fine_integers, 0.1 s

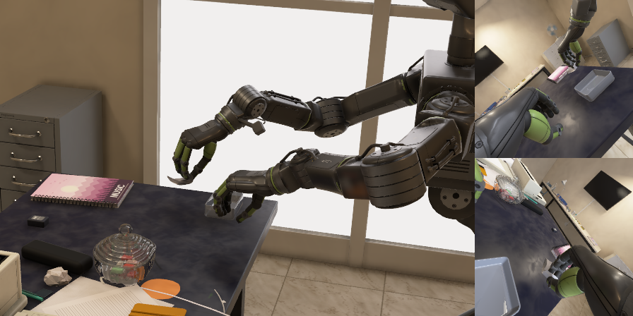R 605 68 68, 25 7 -96, 74 62 24, 1, tips 15 40 123, 21 55 125, 4 56 125, -13 52 122, -27 54 109. L 456 240 63, 36 -9 -93, -90 23 -37, 19, tips 15 -30 124, 21 -64 125, 4 -64 126, -12 -64 121, -27 -66 109. Camera 130 1742 756, 20 -92 -35, -97 -23 4
60463,6825,6825,12551,26458,2579,98,1546,3988,12310,2108,5545,12468,394,5626,12473,-1250,5236,12223,-2721,5394,10870,45644,24000,6345,-17576,22765,-4397,1924,1517,-2976,12407,2060,-6367,12533,387,-6433,12564,-1249,-6418,12144,-2749,-6613,10947

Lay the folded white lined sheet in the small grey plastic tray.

57833,7519,7320,10642,27477,2881,23,1539,4372,12193,2089,5255,12367,398,5527,12438,-1239,5166,12197,-2713,5390,10871,45645,24018,6362,-17568,22756,-4394,1944,1534,-2885,12497,2050,-6440,12546,387,-6427,12567,-1247,-6423,12141,-2743,-6622,10946
